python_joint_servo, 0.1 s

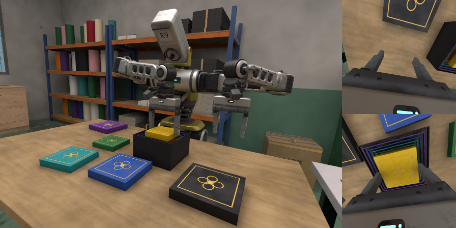R joints 99 -12 -98 69 -79 84 -100, 404 138 917, 1 0 -100, 0 -100 0, 98. L joints 90 82 -82 116 93 -97 34, 360 371 938, 1 0 -100, 0 -100 0, 78. Torso joints 353. Base. Camera 949 459 1097, -87 -46 -19, -48 88 5
right.servo_j([1.730, -0.208, -1.702, 1.211, -1.373, 1.472, -1.744])
right.gripper.move(0.098)
left.servo_j([1.563, 1.431, -1.423, 2.023, 1.623, -1.693, 0.596])
left.gripper.move(0.078)
torso.move(0.353)
base.move(0.000, 0.000, 0.000)

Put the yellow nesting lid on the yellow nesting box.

right.servo_j([1.711, -0.218, -1.715, 1.195, -1.378, 1.468, -1.751])
right.gripper.move(0.095)
